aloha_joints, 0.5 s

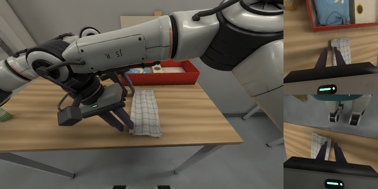R joints 114 -14 -98 83 -64 102 -88, 324 57 855, 1 -37 -93, -3 93 -37, 30. L joints 89 33 -75 92 95 -83 62, 518 63 857, 11 -37 -92, 2 -93 37, 30. Torso joints 195. Base. Head 0 43. Camera 153 0 1169, 73 0 -68, 0 -100 0
[1.554, 0.580, -1.305, 1.603, 1.662, -1.443, 1.073, 0.24, 1.990, -0.251, -1.702, 1.442, -1.117, 1.784, -1.541, 0.23, 0.195, 0.000, 0.000, 0.000, -0.001, 0.749]

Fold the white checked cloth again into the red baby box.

[1.586, 0.567, -1.298, 1.582, 1.672, -1.489, 0.986, 0.26, 2.013, -0.165, -1.665, 1.516, -1.103, 1.750, -1.472, 0.26, 0.195, 0.000, 0.000, 0.000, -0.001, 0.749]
